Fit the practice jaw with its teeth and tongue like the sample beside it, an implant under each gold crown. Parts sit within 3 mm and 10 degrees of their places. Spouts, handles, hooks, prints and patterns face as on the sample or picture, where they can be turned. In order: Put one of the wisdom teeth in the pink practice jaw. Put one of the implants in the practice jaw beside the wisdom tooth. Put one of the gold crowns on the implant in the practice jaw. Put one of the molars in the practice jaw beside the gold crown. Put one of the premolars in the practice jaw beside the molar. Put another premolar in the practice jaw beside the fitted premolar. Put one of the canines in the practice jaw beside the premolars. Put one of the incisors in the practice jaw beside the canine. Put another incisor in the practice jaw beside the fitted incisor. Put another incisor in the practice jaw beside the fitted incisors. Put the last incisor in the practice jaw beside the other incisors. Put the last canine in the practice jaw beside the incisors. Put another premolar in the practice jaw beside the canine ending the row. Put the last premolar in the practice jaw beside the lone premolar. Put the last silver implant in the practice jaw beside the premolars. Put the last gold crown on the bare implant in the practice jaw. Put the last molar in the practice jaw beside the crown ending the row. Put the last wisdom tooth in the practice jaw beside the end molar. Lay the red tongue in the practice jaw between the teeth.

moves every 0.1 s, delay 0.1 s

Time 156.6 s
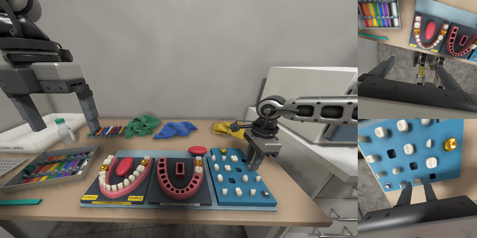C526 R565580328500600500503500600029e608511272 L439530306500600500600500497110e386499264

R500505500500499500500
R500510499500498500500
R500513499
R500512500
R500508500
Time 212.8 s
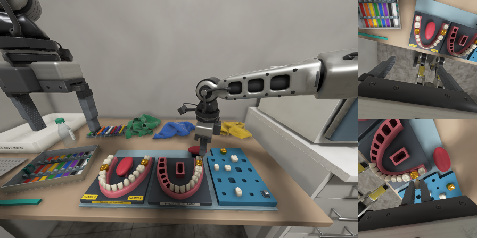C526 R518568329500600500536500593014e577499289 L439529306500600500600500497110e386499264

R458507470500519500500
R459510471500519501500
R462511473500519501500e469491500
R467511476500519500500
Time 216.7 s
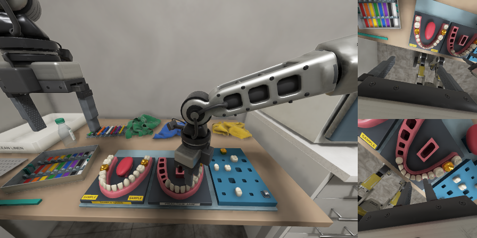C526 R511574308500600500553500585030e575493286 L439529306500600500600500497110e386499264

R543508497499482499500
R543508497500482499500e537510483
R542508497500481500500e535510481
R539508497500481500500
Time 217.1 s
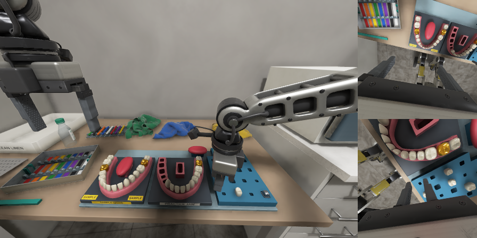C526 R530577307500600500528500596030e592498280 L439529306500600500600500497110e386499264

R531508498500485499500
R521506498500489499500
R511503499
R503501500500498500500
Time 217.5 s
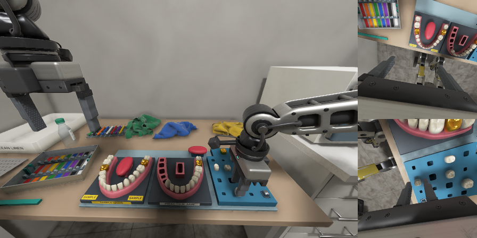C526 R543580305500600500505500600030e603503273 L439529306500600500600500497110e386499264

hold
hold
R500505500
R500510500
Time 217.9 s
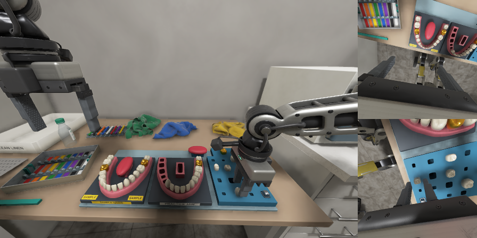C526 R544580305500600500503500600030e604503272 L439529306500600500600500497110e386499264

R500513500
R500511500
R500508500
R500505500
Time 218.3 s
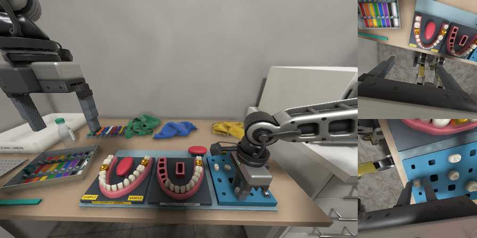C526 R544585305500600500503500600030e604505274 L439529306500600500600500497110e386499264

hold
hold
R500500500500500500470
hold
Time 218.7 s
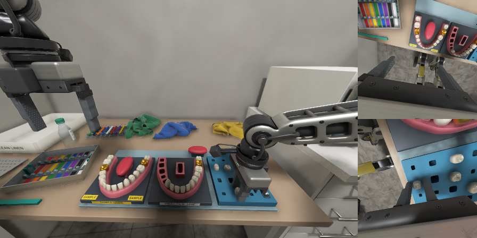C526 R544586305500600500503500600030e604506274 L439529306500600500600500497110e386499264

hold
hold
R500498500
R500492500
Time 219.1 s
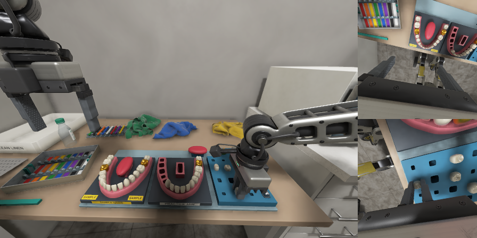C526 R544586305500600500504500600018e604506274 L439529306500600500600500497110e386499264

R500484500
R500477500
R498474500e499488493
R491474501500505500500e492484497
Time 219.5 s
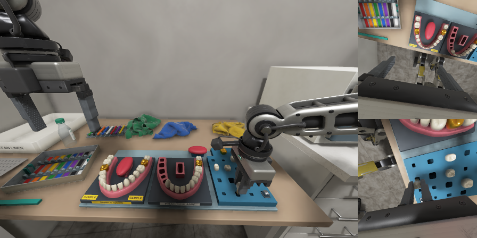C526 R544578305500600500504500600018e604504272 L439529306500600500600500497110e386499264

R481476503500511500500
R469479505500516500500
R459482506500518500500
R454484506500519500500
